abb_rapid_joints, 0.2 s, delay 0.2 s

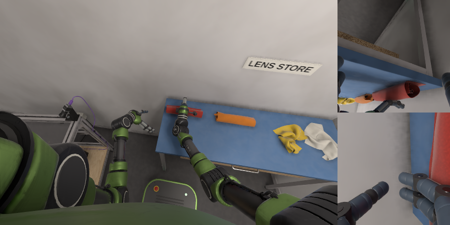R joints -32 12 58 -137 -47 -42, 670 1 914, 91 1 -42, -42 0 -91, 13, tips 0 -15 145, 12 15 147, -12 14 146. L joints 16 -11 101 31 -43 -167, 507 214 878, 30 -57 -77, 88 47 0, 126, tips 0 75 145, 12 -74 147, -12 -74 147. Torso joints 720. Base. Camera 99 12 1710, 51 9 -86, 17 -99 0
T_ROB_R: MoveAbsJ [-31.7,11.6,57.7,-136.6,-47.2,-41.6], vmax, fine, tool0;
T_ROB_R: g_MoveTo 12.8;
T_ROB_R: Set_thumb [0.0,-15.3,145.1];
T_ROB_R: Set_index [11.5,15.0,146.7];
T_ROB_R: Set_middle [-11.5,14.3,146.4];
T_ROB_L: MoveAbsJ [16.1,-10.8,101.1,30.5,-43.5,-166.5], vmax, fine, tool0;
T_ROB_L: g_MoveTo 126.1;
T_ROB_L: Set_thumb [0.0,74.9,145.3];
T_ROB_L: Set_index [11.5,-73.9,146.6];
T_ROB_L: Set_middle [-11.5,-73.7,146.9];
Set_torso [719.6];
Set_base [0.0,0.0,0.0];

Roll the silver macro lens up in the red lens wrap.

T_ROB_R: MoveAbsJ [-29.8,16.3,51.1,-139.7,-47.5,-38.0], vmax, fine, tool0;
T_ROB_R: g_MoveTo 13.7;
T_ROB_R: Set_thumb [0.0,-15.9,144.9];
T_ROB_R: Set_index [11.5,16.0,147.1];
T_ROB_R: Set_middle [-11.5,14.8,146.4];
T_ROB_L: Set_thumb [0.0,74.8,145.3];
T_ROB_L: Set_index [11.5,-73.8,146.6];
T_ROB_L: Set_middle [-11.5,-73.6,146.9];
